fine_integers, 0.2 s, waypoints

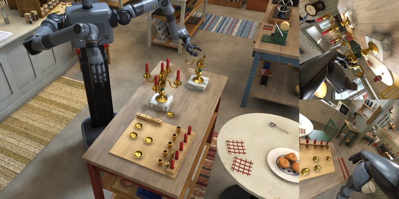R 606 -26 424, 0 0 -100, 100 0 0, 96, tips 17 -13 122, 29 106 123, 6 107 125, -18 107 121. L 223 744 219, 72 65 -24, -67 74 0, 57, tips 17 -10 124, 27 -83 125, 6 -84 125, -13 -40 67. Base. Camera 1802 -135 1205, -74 23 -63, 30 95 0
60607,-2554,42433,22211,22212,-18,9600,1685,-1273,12193,2906,10597,12349,560,10700,12461,-1797,10680,12108,22256,74367,21874,-6646,17218,5244,5664,1659,-1039,12359,2688,-8332,12475,560,-8375,12506,-1307,-3992,6680,0,0,0

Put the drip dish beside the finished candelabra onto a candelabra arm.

60613,-2601,42439,22209,22212,-3,9600,1682,-1267,12195,2905,10593,12351,560,10697,12462,-1797,10676,12109,21991,74241,23532,-7425,19661,4387,6903,1659,-354,12350,2738,-8957,12469,560,-8971,12403,-1327,-4017,6650,-9,-1,-3
